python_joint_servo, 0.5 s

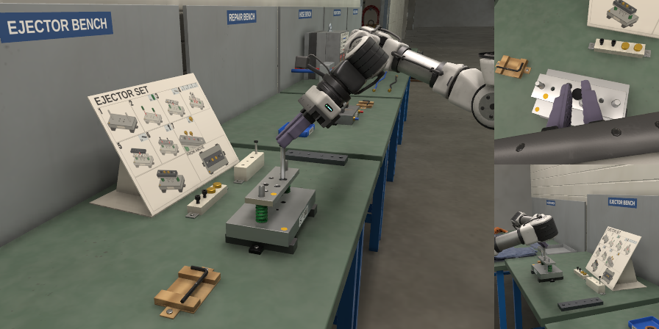R joints 17 107 -78 129 -115 79 81, 590 371 189, 57 43 -70, 61 -79 1, 14. Torso joints 612. Base. Camera 158 1130 435, 54 -78 -32, -83 -56 -2
arm.servo_j([0.302, 1.860, -1.358, 2.259, -2.000, 1.382, 1.410])
arm.gripper.move(0.014)
torso.move(0.612)
base.move(0.000, 0.000, 0.000)

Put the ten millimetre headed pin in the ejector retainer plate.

arm.servo_j([0.302, 1.845, -1.387, 2.275, -2.033, 1.375, 1.427])
arm.gripper.move(0.000)
